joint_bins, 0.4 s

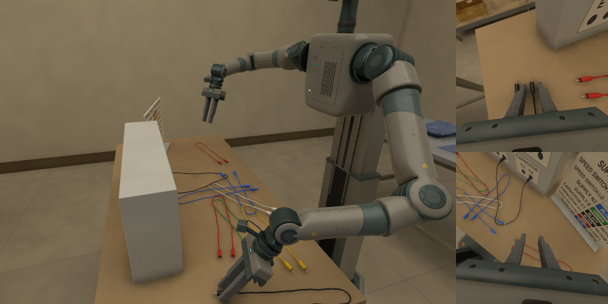R joints 36 82 -45 125 75 -66 12, 494 -418 245, 31 18 -93, 50 -87 0, 34. L joints 18 45 -28 86 46 -50 3, 666 416 17, 55 -15 -82, -26 -97 0, 30. Torso joints 906. Base. Camera 826 901 646, -30 -87 -40, -95 32 1

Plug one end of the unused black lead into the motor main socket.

128 128 128 128 128 128 128 67 127 128 128 129 126 129 128 1 128 128 128 128
